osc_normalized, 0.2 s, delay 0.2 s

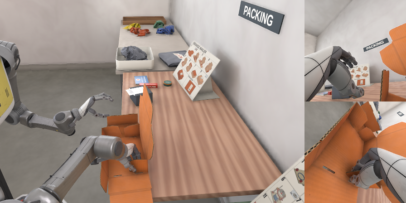R 627 -112 24, 39 -8 -92, 13 99 -3, 0, tips 17 43 134, 24 55 135, 6 55 133, -11 55 130. L 503 231 109, 94 11 -33, -25 -42 -87, 69, tips 12 -9 134, 25 -93 135, 6 -94 135, -12 -94 131. Base. Camera 635 -819 756, 8 86 -51, 100 -8 1

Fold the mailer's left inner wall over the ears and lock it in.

[0.000, 0.000, 0.000, 0.000, 0.000, 0.000, 1.00, 0.000, 0.000, 0.000, 0.000, 0.000, 0.000, 0.000, 0.000, 0.000, 0.000, 0.000, 0.000, 0.040, -0.108, -0.157, -0.001, -0.003, 0.005, -0.35, 0.000, 0.000, 0.000, 0.000, 0.000, 0.000, 0.000, 0.000, 0.000, 0.000, 0.000, 0.000, 0.000, 0.000, 0.000]
